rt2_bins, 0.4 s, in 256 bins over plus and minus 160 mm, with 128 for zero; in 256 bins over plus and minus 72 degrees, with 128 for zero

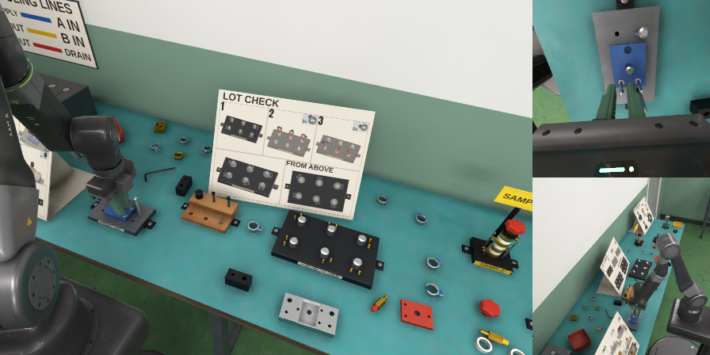R 380 101 61, 0 0 -100, 100 1 0, 15. Base. Camera -40 -415 716, 70 23 -68, 36 -93 5

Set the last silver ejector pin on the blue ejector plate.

0 129 124 148 128 128 128 221 128 128 128
